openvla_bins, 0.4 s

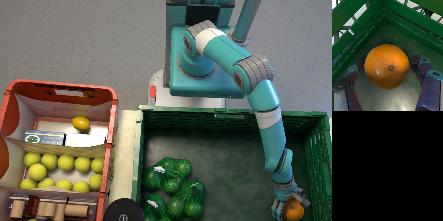R 401 317 1037, 36 78 52, -82 53 -23, 88, tips 0 -52 123, 10 51 123, -10 51 123. Camera 1875, 1 -37 -93

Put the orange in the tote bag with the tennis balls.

129 130 130 129 129 125 193 128 130 128 128 125 128 128 125 128
